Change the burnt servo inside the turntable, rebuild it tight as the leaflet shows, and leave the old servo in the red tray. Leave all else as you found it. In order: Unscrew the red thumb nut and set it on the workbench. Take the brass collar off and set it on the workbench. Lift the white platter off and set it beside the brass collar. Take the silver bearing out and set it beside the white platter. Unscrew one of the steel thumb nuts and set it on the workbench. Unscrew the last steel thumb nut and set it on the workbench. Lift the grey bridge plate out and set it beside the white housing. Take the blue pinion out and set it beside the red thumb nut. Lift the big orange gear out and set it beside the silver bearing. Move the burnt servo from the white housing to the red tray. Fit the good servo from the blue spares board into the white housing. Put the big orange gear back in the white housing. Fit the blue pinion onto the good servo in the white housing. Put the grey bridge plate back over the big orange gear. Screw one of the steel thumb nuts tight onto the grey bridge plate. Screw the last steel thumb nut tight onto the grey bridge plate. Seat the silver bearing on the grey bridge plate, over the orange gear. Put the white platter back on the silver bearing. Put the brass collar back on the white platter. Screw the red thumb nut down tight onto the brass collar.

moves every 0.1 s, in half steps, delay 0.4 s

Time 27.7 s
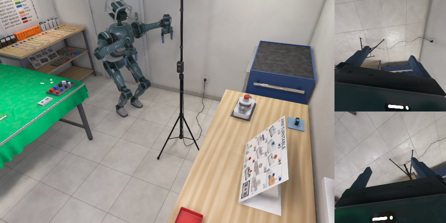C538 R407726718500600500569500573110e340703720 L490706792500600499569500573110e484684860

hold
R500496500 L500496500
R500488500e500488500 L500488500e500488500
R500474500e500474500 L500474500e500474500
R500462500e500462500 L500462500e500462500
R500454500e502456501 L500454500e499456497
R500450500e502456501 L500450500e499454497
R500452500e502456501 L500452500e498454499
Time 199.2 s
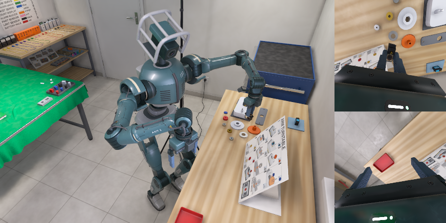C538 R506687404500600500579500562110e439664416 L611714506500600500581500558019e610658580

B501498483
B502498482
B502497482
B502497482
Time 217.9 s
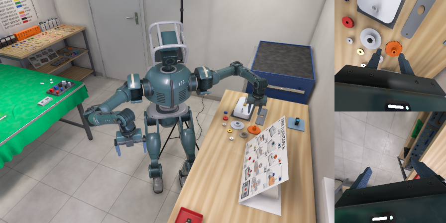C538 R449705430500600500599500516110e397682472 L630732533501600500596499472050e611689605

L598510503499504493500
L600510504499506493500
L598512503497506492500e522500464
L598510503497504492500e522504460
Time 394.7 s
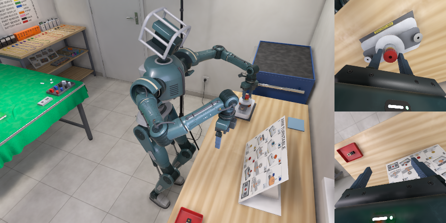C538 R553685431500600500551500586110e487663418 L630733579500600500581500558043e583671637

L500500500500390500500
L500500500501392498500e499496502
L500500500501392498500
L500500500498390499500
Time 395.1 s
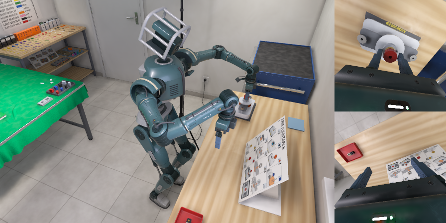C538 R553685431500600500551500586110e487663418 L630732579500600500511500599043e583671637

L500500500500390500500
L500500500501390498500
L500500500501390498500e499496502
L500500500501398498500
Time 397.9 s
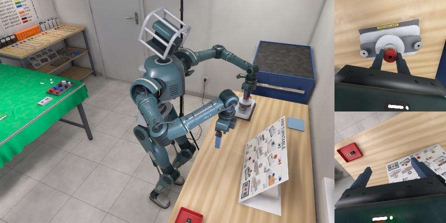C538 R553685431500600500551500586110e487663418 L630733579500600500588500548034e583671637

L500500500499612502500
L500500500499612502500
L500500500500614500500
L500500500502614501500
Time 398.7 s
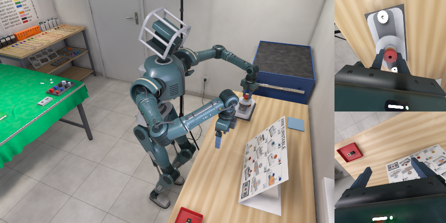C538 R553685431500600500551500586110e487663418 L631733579500600500543500410035e583671637

hold
L500500500500508500500
hold
L500500500500504500514
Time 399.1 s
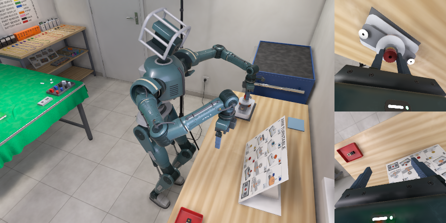C538 R553685431500600500551500586110e487663418 L630733579500600500479500402035e583670637

hold
hold
hold
hold
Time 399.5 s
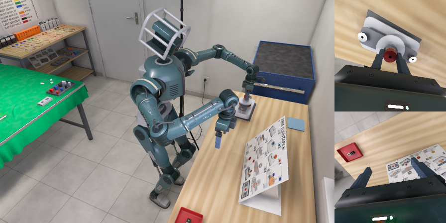C538 R553685431500600500551500586110e487663418 L630733579500600500474500404035e583670637

hold
L500486500
L500468500
L498448499500496500500
L491438500500488500500
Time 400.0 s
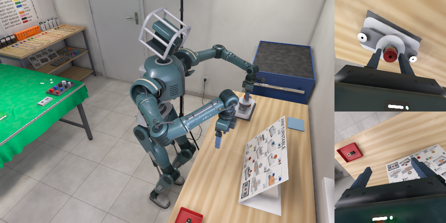C538 R553685431500600500551500586110e487663418 L630733579500600500472500404049e583670637

L475430501500464500500
L458426504500436500500
L444438506502416501500
L437454507502406501500
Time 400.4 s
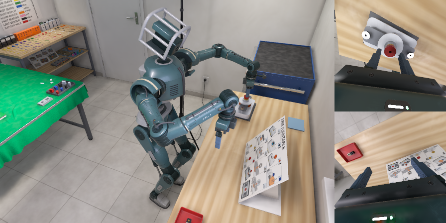C538 R553685431500600500551500586110e487663418 L629723579500600500476500403049e582668638

L435462506500406500500
L441466507500414500500
L451472505499428502500
L462478504499442502500e486490511
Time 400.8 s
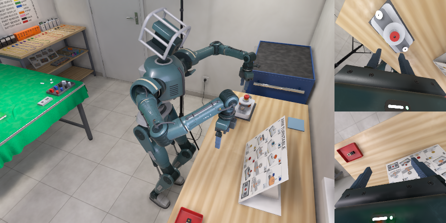C538 R553685431500600500551500586110e488663418 L620710580500600500524500403049e579666641

L477490502502464501500e490492506
L488500501502482501500
L496504500499492502500
L497502501
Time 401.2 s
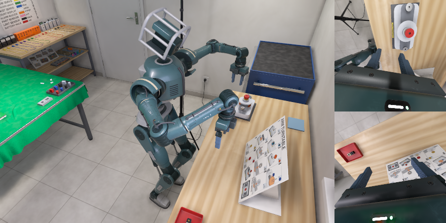C538 R553685431500600500551500586110e488663418 L608703581500600500575499434049e574664647

L497500501
hold
hold
hold
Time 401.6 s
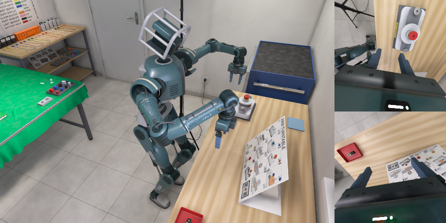C538 R553686431500600500551500586110e487663418 L606703581500600500583500445049e573663648

hold
hold
hold
hold
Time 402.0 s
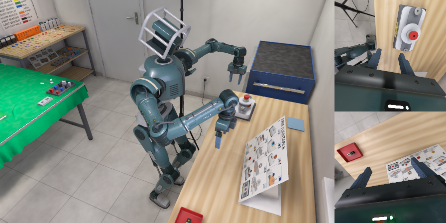C538 R553685431500600500551500586110e487663418 L605703581500600500583500444049e573663648

hold
hold
hold
hold
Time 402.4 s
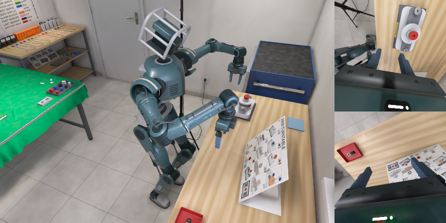C538 R553685431500600500551500586110e487663418 L605703581500600500583500444049e573663648

done
